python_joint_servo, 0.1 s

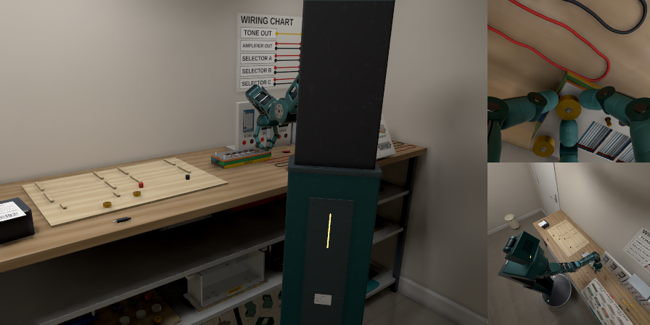R joints -35 37 66 -39 -95 -105, 531 235 58, -1 0 -100, -70 72 0, 25, tips 0 -21 151, 18 10 152, -18 11 151. Torso joints 743. Base. Camera -1162 88 503, 95 14 -29, 15 -99 2
arm.servo_j([-0.617, 0.641, 1.155, -0.689, -1.653, -1.837])
arm.gripper.move(0.025)
arm.move_thumb(0.000, -0.021, 0.151)
arm.move_index(0.018, 0.010, 0.152)
arm.move_middle(-0.018, 0.011, 0.151)
torso.move(0.743)
base.move(0.000, 0.000, 0.000)

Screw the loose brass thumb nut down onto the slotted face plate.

arm.servo_j([-0.593, 0.540, 1.340, -0.555, -1.453, -2.252])
arm.gripper.move(0.027)
arm.move_thumb(0.000, -0.022, 0.152)
arm.move_index(0.019, 0.011, 0.152)
arm.move_middle(-0.019, 0.011, 0.151)
